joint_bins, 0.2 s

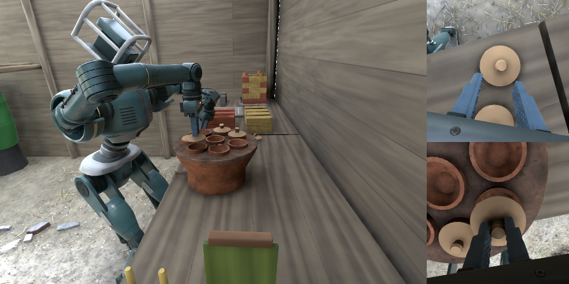R joints 117 18 -98 99 -65 87 60, 396 -14 248, 0 0 -100, 33 -94 0, 19. L joints 100 108 -109 133 87 -105 16, 178 431 91, -35 6 -93, 17 98 0, 40. Torso joints 298. Base. Camera 800 -687 527, -41 83 -38, 90 43 -5

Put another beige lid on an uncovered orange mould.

127 128 127 129 127 127 128 1 132 130 121 127 124 129 126 93 131 128 128 128
